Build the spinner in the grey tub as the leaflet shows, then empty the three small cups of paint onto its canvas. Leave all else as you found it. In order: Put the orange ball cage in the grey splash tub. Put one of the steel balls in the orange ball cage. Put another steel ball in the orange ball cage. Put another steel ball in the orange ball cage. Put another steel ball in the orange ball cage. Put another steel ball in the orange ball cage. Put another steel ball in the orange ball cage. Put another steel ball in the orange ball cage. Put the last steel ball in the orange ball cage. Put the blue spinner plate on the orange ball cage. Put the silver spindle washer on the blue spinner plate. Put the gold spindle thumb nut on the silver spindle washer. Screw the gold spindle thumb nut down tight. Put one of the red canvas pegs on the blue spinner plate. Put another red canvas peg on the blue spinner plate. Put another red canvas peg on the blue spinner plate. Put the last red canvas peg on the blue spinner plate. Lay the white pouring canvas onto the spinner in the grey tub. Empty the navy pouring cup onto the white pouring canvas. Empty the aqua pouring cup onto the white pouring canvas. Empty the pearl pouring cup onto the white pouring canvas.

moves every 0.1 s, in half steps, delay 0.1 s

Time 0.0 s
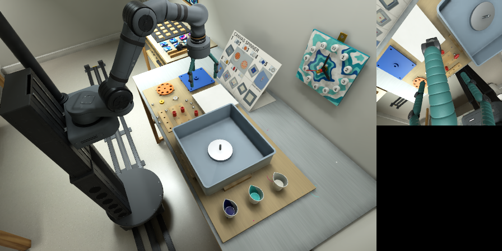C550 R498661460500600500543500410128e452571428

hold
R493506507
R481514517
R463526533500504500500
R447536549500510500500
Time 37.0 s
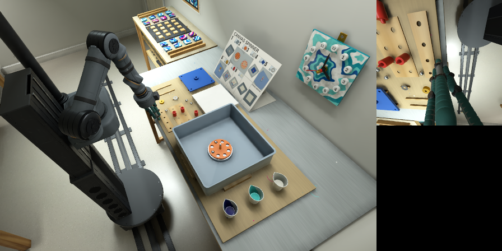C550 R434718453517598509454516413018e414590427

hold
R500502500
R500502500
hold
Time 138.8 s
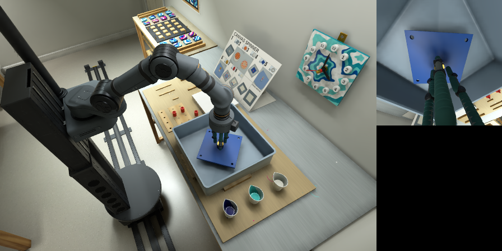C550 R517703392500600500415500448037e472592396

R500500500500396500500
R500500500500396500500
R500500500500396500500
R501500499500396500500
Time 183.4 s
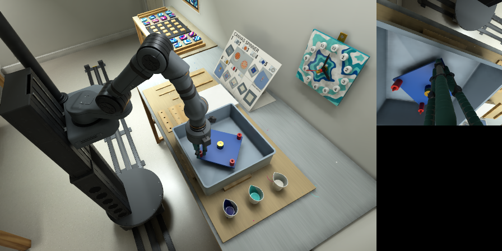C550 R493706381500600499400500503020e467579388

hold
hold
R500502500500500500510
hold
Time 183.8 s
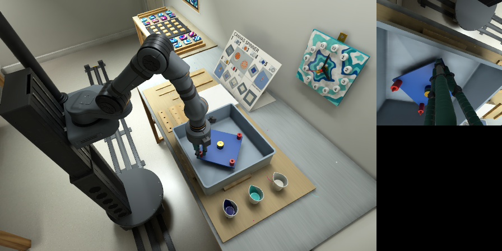C550 R493706381500600499400500503020e468580388

hold
hold
hold
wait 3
R500482500
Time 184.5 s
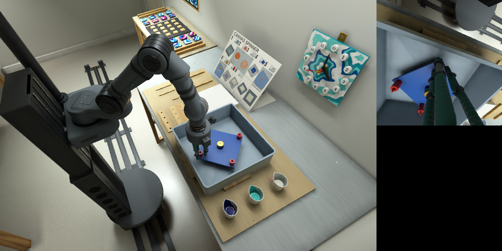C550 R493707381500600499400500503031e468580388

R501462501500498500500
R498452504500488500500
R497452505500476500500
R497452508501468501500
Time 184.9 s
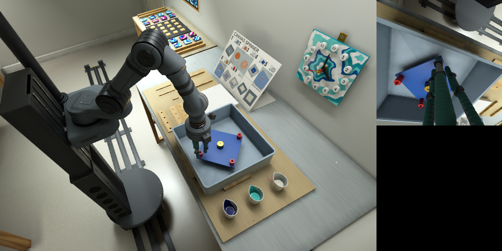C550 R493700382500600499400500499031e464575389

R494452514500464503500
R492454521499464501500
R488458529500464500500
R485464537501462501500
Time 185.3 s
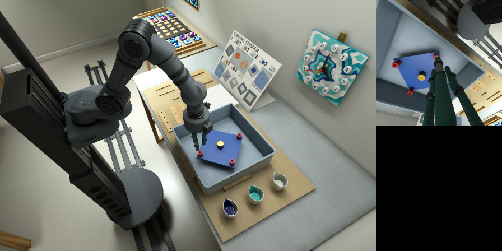C550 R492689385500600499404500474031e456569392

R485470540501462501503
R483478544501464501503
R482482548501464501500
R482486548500464500500
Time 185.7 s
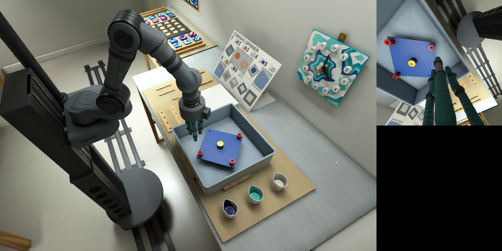C550 R489683393500600499415500448034e449565396

R480492550500462500500
R480496550501462501500
R480496550501464501500
R480500550500464503500
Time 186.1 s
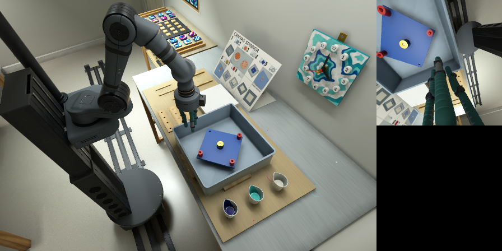C550 R484680404501600499433500426034e445563402

R481502551500462500500
R480504550500462500500
R480506550501464501500
R482510548501464501500e500502518
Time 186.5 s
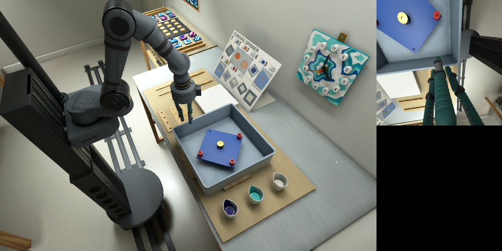C550 R480681415501600499456499410034e443562408

R482514548501464501500
R482520546500462500500
R482524546500462500500
R483528542501464501500
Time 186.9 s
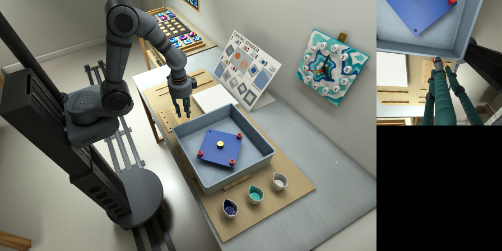C550 R476684425500600499483499402034e443562414

R485534537501464501500
R490540531503462500500
R490544525501462499500
R492548518500464500500
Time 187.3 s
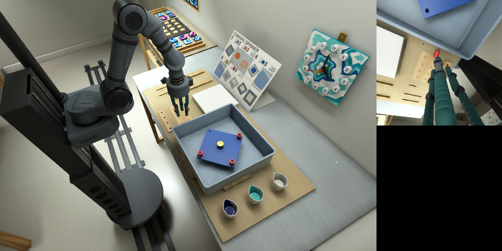C550 R473691433500600499511499401034e448566421

R495550512500464500500
R500550506501464501500
R500548500501468501500
R501542499501480499500
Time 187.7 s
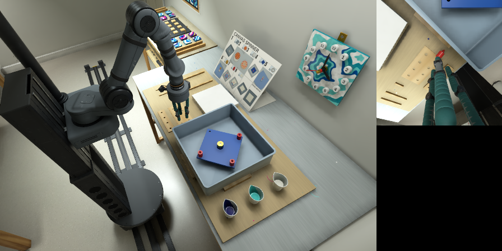C550 R472702436499600499538499407034e456572427

R501534499501490499500
R500518497
hold
hold
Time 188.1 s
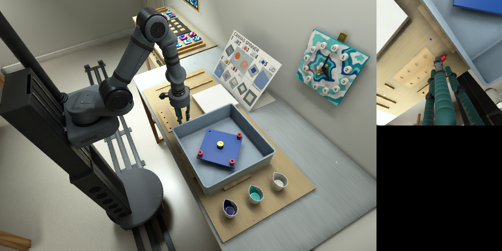C550 R472709436500600500547500412034e461578429

R499500501
hold
hold
hold
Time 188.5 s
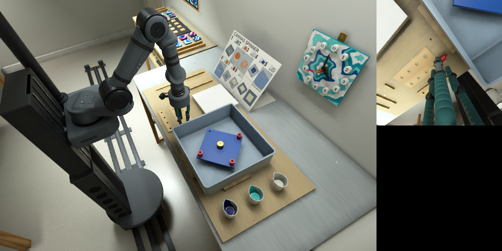C550 R472709436500600500547500412034e461578429

R501512499500502500500e504512499
R503524500500504500500
R503530500
R503528503
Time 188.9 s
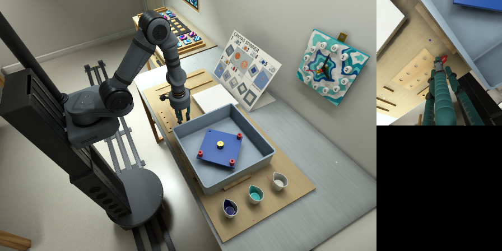C550 R472713436500600500545500411034e462580430

R501524501
R500520500
R500512500
R500504500
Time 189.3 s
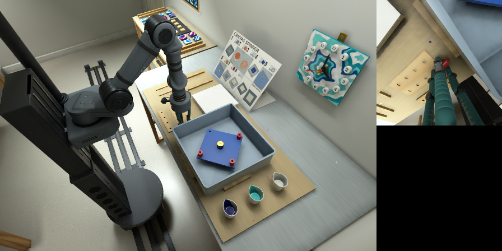C550 R472718436500600500545500411034e466585432

hold
hold
R500500500500502500487
hold
hold
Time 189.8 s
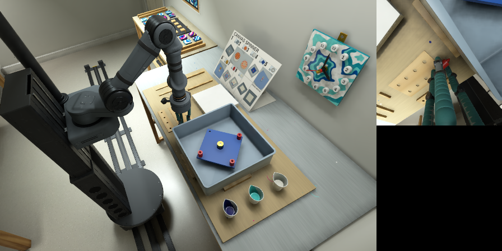C550 R472718436500600500545500411032e466586432

hold
hold
hold
R500500500500498500505
hold
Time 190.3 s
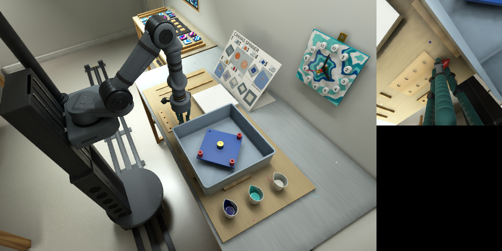C550 R472718436500600500545500410025e466586432

hold
hold
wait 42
R500480500
R499462501500498500500e479466495
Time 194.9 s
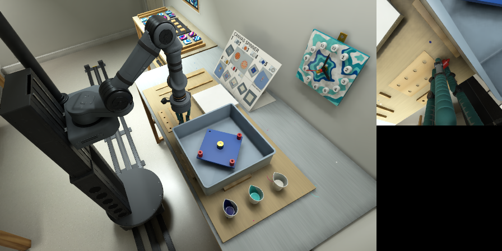C550 R472717436500600500545500411025e466586432

R494458505499492499500e473460500
R489466518499486499500e467472505
R476480540497478497500e458484522
R461490559497470497500e455494545
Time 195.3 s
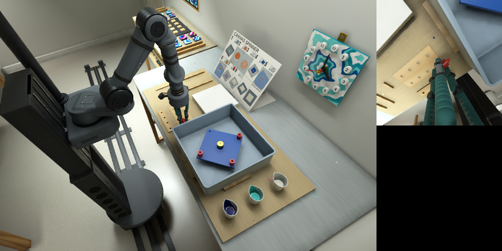C550 R471709439501600499552499414025e460579432

R449500569497468497500e451502557
R446506575497466497500e449508554
R446508575497466497500
R447508573499466499500
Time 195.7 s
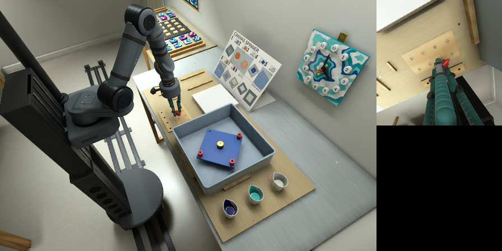C550 R461709454505600497571494430025e449578442

R446510575499466499500
R449510578497464497500
R449510575497466497500
R447510573500466497500
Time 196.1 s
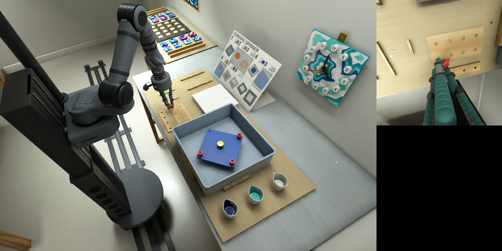C550 R449711470508600496587491451025e438581455

R449510572500466497500
R452510569497468497500
R461510556497474497500
R474514540499480499500
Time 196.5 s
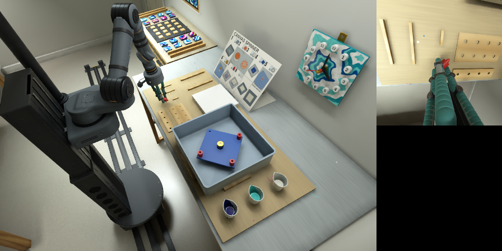C550 R439713485511599497596489473025e428584467

R488522519501486499500
R498530504501492499500
R501520499
hold
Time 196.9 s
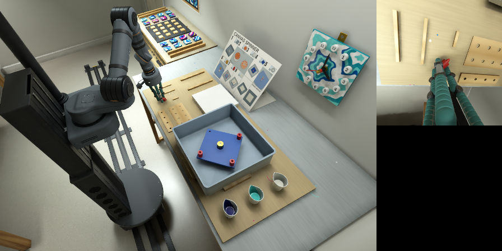C550 R436718488512599497598487482025e424589471

hold
hold
R500502500
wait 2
R501502501500500500513
hold
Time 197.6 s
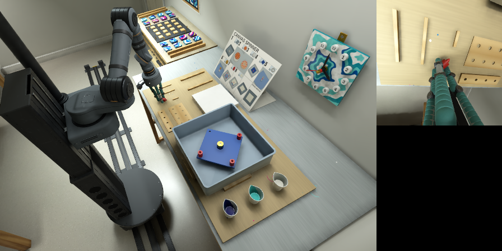C550 R436718488512599498598488482025e425589471

hold
hold
hold
hold
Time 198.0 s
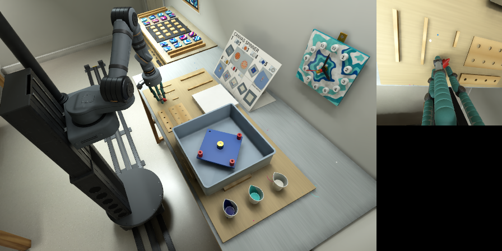C550 R436718488512599498598488482037e425589471

hold
hold
R501488501
R500474503
R497466503
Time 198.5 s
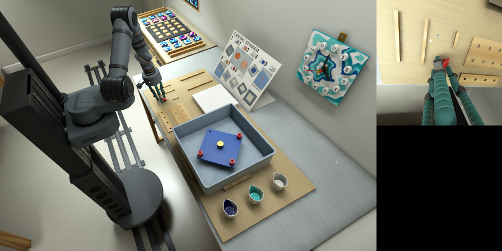C550 R436717489512599498598488482038e425588471

R496468501
R499480501
hold
hold
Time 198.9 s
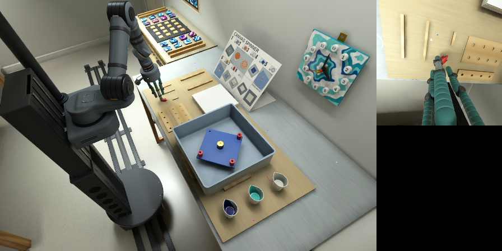C550 R436711489512599498598488482038e424583469

hold
hold
R500492500498500504500
R499484499501500510500
R497480500502500517500
